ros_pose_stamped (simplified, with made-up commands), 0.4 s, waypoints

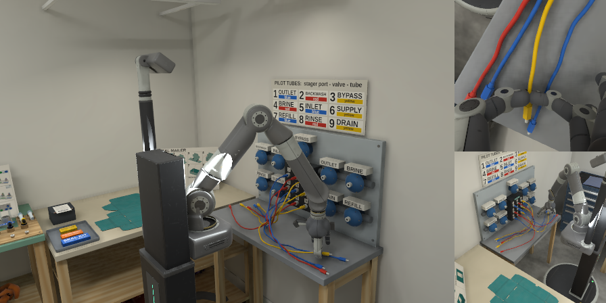R 487 -241 23, 7 0 -100, 81 59 6, 0, tips 0 -12 156, 30 108 169, 0 7 159, -30 106 171. Base. Camera -611 -1155 810, 56 80 -23, 81 -58 -4
pose: {position: {x: 0.4869, y: -0.2406, z: 0.0226}, orientation: {x: 0.452, y: 0.891, z: 0.016, w: 0.031}}
gripper: {position: 0.0000}
thumb: {thumb_x: 0.0000, thumb_y: -0.0121, thumb_z: 0.1560}
index: {index_x: 0.0303, index_y: 0.1083, index_z: 0.1690}
middle: {middle_x: 0.0000, middle_y: 0.0070, middle_z: 0.1587}
ring: {ring_x: -0.0303, ring_y: 0.1059, ring_z: 0.1708}
base: {forward: 0.0000, left: 0.0000, turn_left: 0.000}

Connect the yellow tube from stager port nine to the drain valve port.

pose: {position: {x: 0.4978, y: -0.2196, z: 0.0872}, orientation: {x: 0.369, y: 0.924, z: 0.078, w: 0.056}}
thumb: {thumb_x: 0.0000, thumb_y: -0.0013, thumb_z: 0.1508}
index: {index_x: 0.0303, index_y: 0.0958, index_z: 0.1759}
middle: {middle_x: 0.0000, middle_y: -0.0112, middle_z: 0.1474}
ring: {ring_x: -0.0303, ring_y: 0.0979, ring_z: 0.1748}
